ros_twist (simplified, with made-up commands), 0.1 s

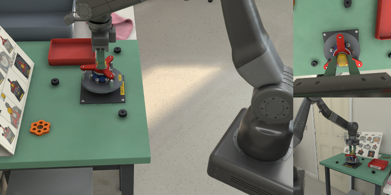R 574 63 949, 0 0 -100, 58 -81 1, 27. Base. Camera -81 912 1705, 38 -66 -64, -85 -52 3

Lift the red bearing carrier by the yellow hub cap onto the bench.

twist: {linear: {x: -0.007, y: -0.003, z: 0.097}, angular: {x: 0.00, y: 0.00, z: 0.00}}
gripper: {position: 0.022}
cmd_vel: {linear: {x: 0.000, y: 0.000}, angular: {z: 0.00}}
